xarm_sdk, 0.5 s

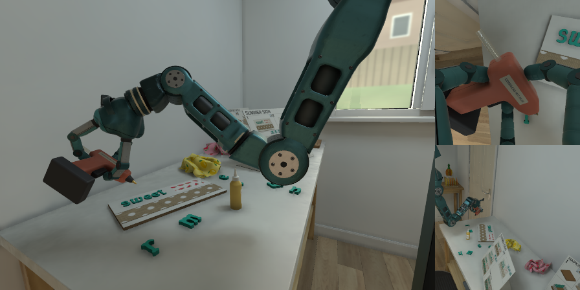R 550 200 164, 47 21 -86, -51 -73 -45, 47, tips 0 -30 140, 28 16 143, -29 17 147. Base. Camera 110 451 287, 49 -85 -19, -87 -49 -3
arm.set_servo_cartesian([549.7, 199.6, 164.3, -152.1, -13.5, -41.9])
arm.set_gripper_position(273)
arm.move_thumb(0.0, -30.3, 139.8)
arm.move_index(27.8, 16.0, 142.5)
arm.move_middle(-29.1, 16.8, 147.1)
base.move(0.0, 0.0, 0.0)

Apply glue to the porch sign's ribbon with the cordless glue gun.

arm.set_servo_cartesian([600.5, 161.7, 100.1, -153.0, -14.2, -40.9])
arm.set_gripper_position(186)
arm.move_thumb(0.0, -23.6, 136.5)
arm.move_index(25.6, 9.0, 141.2)
arm.move_middle(-26.8, 7.6, 144.7)
